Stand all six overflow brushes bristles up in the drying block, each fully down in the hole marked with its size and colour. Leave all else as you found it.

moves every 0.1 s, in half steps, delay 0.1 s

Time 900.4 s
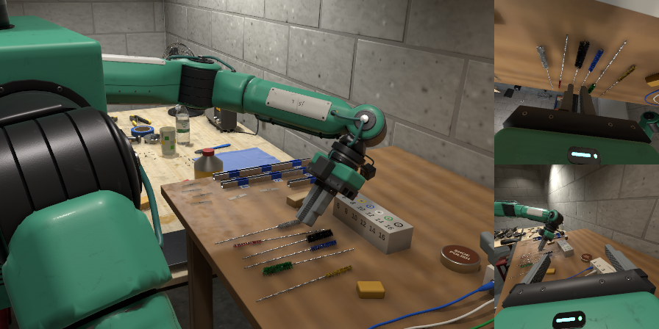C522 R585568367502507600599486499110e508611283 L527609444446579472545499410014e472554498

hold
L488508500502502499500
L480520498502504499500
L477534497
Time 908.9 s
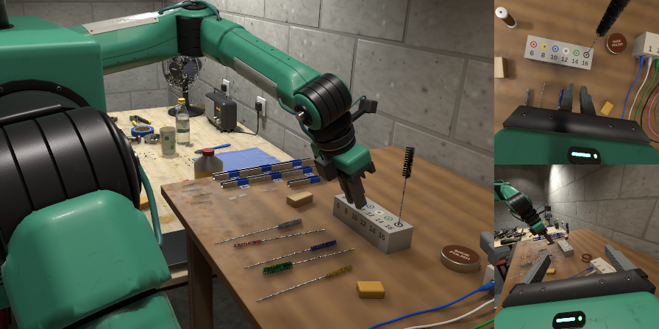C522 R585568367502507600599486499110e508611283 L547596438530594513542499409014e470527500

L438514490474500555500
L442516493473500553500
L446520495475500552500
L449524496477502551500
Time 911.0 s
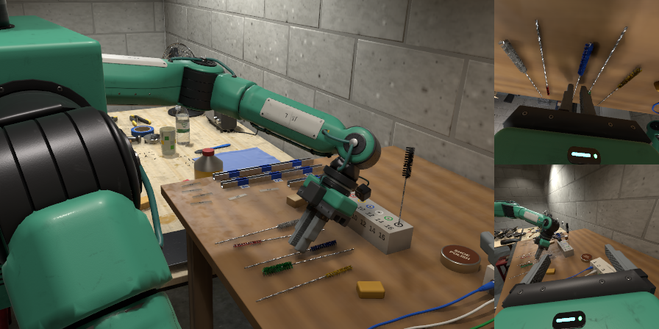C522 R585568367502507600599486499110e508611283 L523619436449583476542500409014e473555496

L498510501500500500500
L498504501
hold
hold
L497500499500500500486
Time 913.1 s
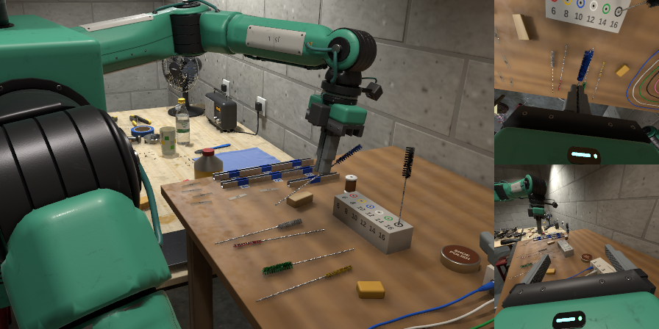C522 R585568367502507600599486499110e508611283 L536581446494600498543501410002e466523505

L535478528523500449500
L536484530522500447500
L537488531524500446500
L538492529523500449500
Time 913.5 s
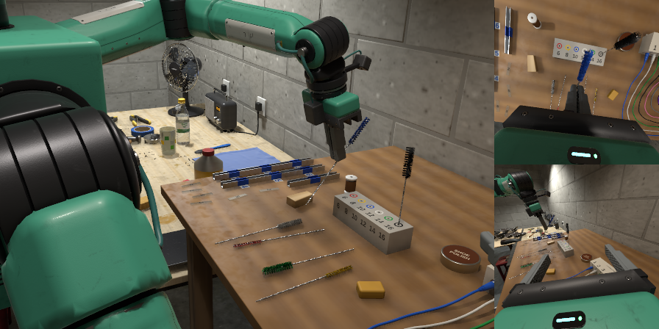C522 R585568367502507600599486499110e508611283 L544578452533593515543500410002e460517509

L538498529523500449500
L541502529523498449500
L542504531522498452500
L543508530519500458500
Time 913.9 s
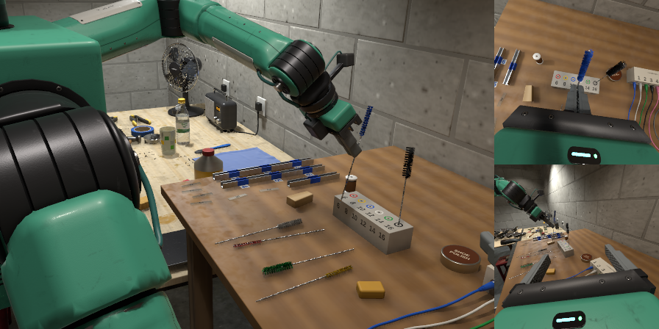C522 R585568367502507600599486499110e508611283 L554578458564571530543499410002e459518510

L543512530515500470500
L536514525509500483500
L524510516
L512506509
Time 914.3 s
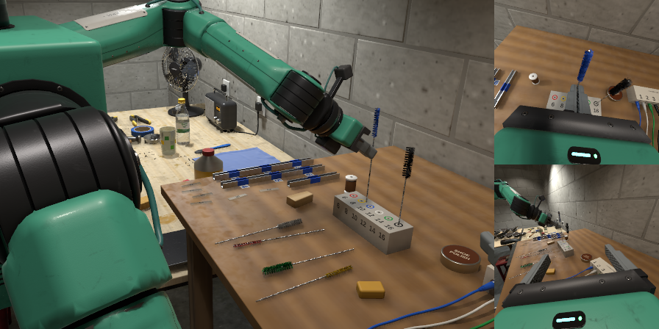C522 R585568367502507600599486499110e508611283 L562581463573559534543499410002e461523510

L505502504
L499500503
hold
hold
hold
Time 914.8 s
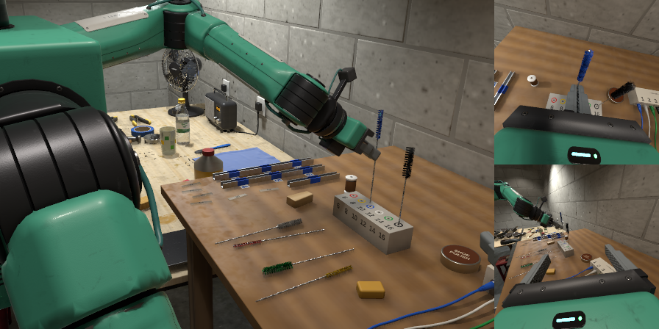C522 R585568367502507600599486499110e508611283 L563582464573559534543499410002e461523510

L498498501
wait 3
L498502501
L499506503
L499508503
L498508501
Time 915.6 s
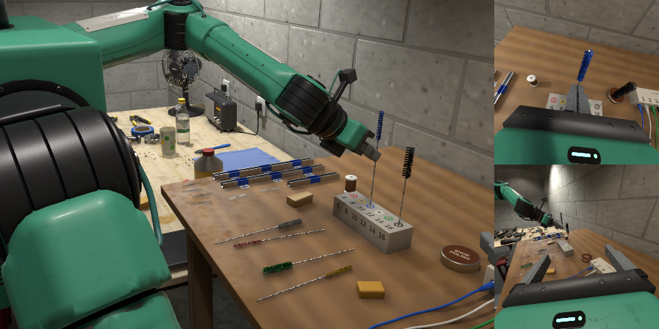C522 R585568367502507600599486499110e508611283 L564583464573559534543499410002e461524510

L497506499
L497506499
hold
hold
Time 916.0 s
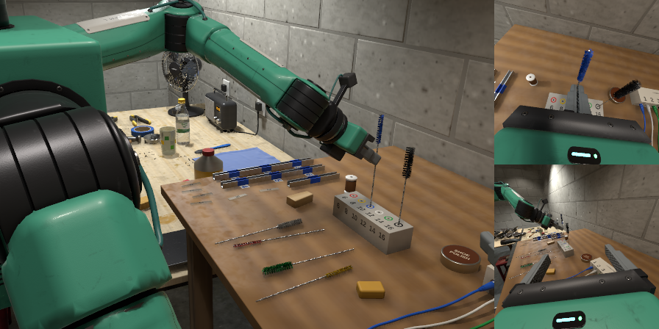C522 R585568367502507600599486499110e508611283 L564585464573559534543499410002e461525509

hold
L497508499
L497520499
L498526501
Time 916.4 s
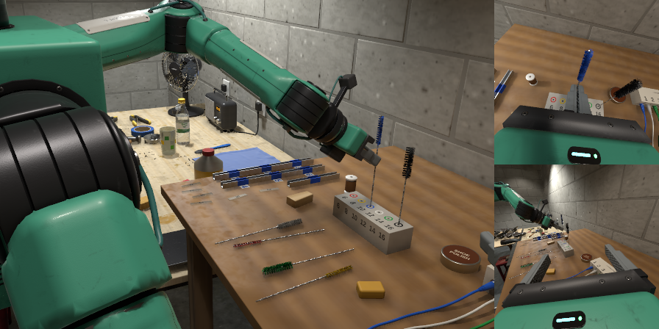C522 R585568367502507600599486499110e508611283 L564586464573559534543499410002e462527509

L498526501
L497524499
L496522500
L496514500
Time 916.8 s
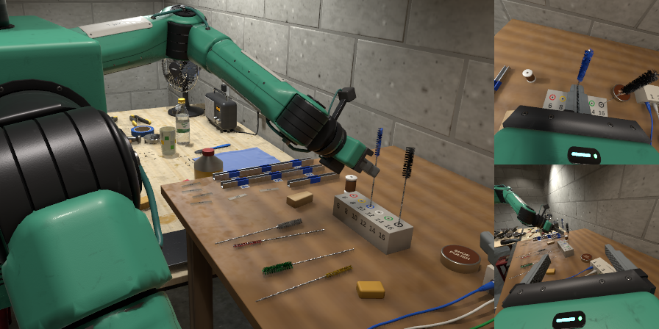C522 R585568367502507600599486499110e508611283 L564592464573559534543499410002e463530509

L498508501
hold
hold
hold
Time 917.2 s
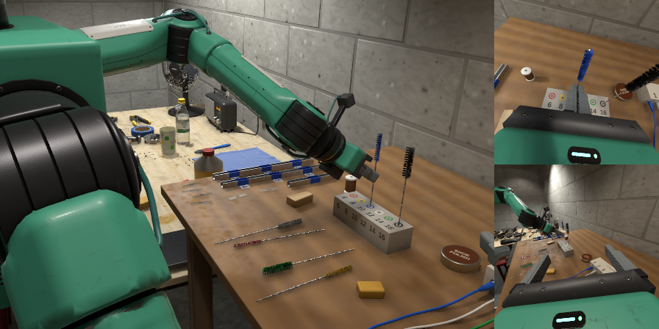C522 R585568367502507600599486499110e508611283 L564594464574558535543499410002e463531509

L496502500500500500512
hold
hold
hold
L492496498
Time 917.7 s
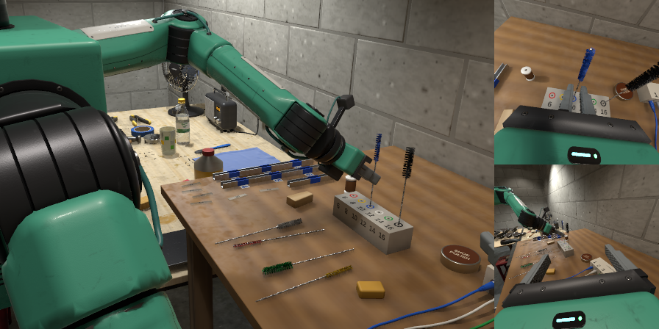C522 R585568367502507600599486499110e508611283 L564594464573558535543500410014e463531509

L480498493
L459500485496500509500
L433502482490500522500
L422502482484500535500
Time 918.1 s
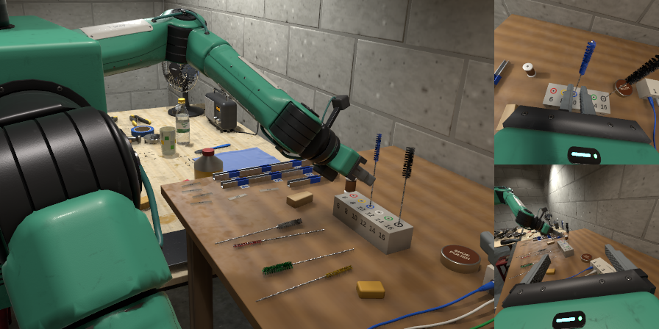C522 R585568367502507600599486499110e508611283 L558594461570563533543500410014e461529511

L421502484478500546500
L426504486473500553500
L431506490473500556500
L432508492473500556500
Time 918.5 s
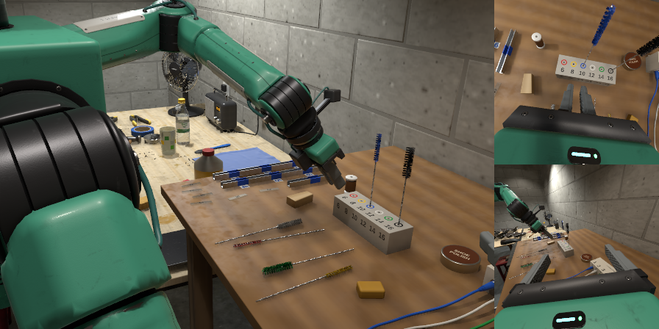C522 R585568367502507600599486499110e508611283 L541596458544587521543500410014e456525514

L433510493472500554500
L434512495473500556500
L437514496473500556500
L441516498473500556500
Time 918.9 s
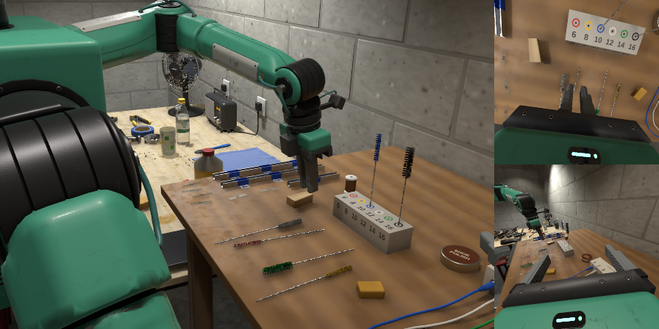C522 R585568367502507600599486499110e508611283 L527598457505600502543500410014e455529516

L443522499473500556500
L448524498474500555500
L453528500473500553500
L459534501478500548500e519550482
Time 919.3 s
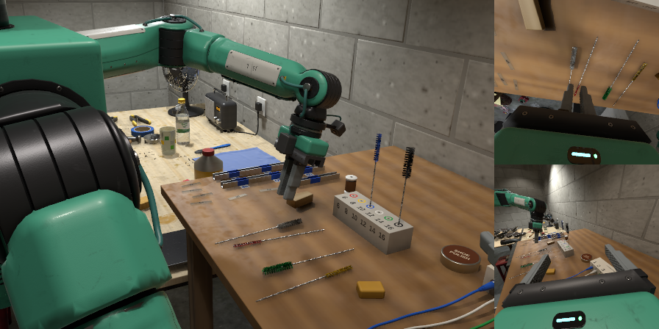C522 R585568367502507600599486499110e508611283 L516603456464592482543499410014e458539515

Re501498502 L464540503483500538500e516546484
L472540500488500523500
L484534500494500510500
L494518501
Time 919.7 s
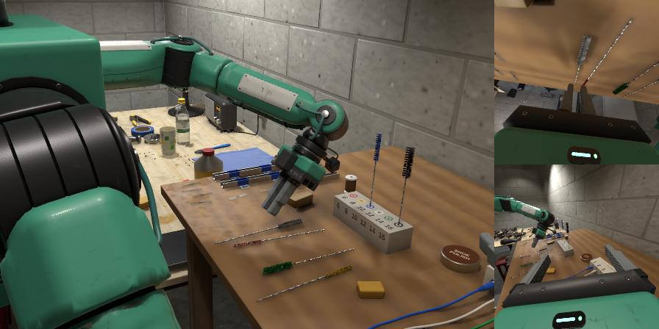C522 R585568367502507600599486499110e508611283 L510612457444578472544499410014e459548513

L496512500
hold
hold
hold
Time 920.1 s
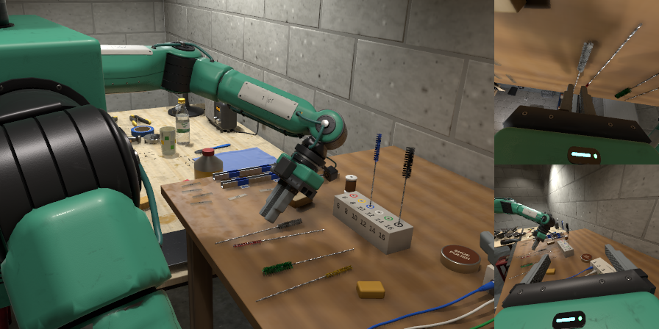C522 R585568367502507600599486499110e508611283 L510614457443577472543499410014e459548512

L497510502501500502500
L497520502
L497524499
L497522499
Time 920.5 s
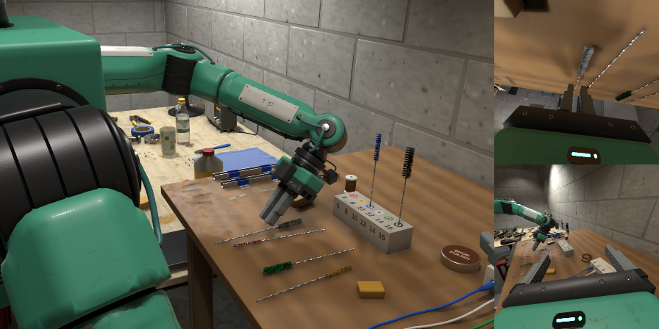C522 R585568367502507600599486499110e508611283 L510617457443577472544500410014e460551512

L497518499
L498512501
hold
hold
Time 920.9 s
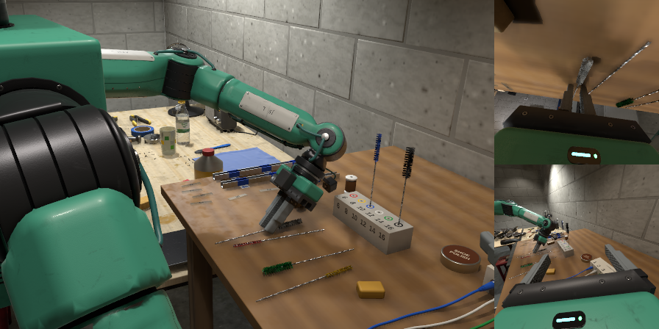C522 R585568367502507600599486499110e508611283 L510620457443577472543500410014e460552511

hold
L498502501502500499486
hold
hold
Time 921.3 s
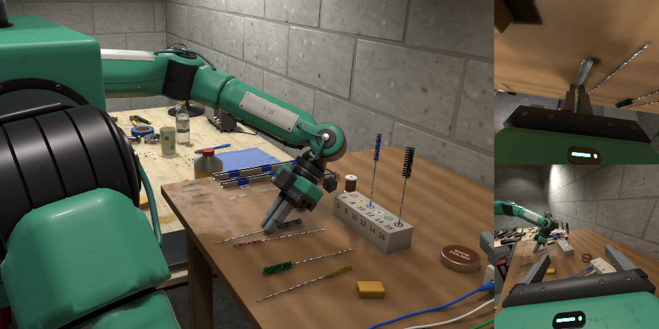C522 R585568367502507600599486499110e508611283 L510620457443577473543501410002e460552511

hold
L497500502
L497490502
L498474501
L502446499
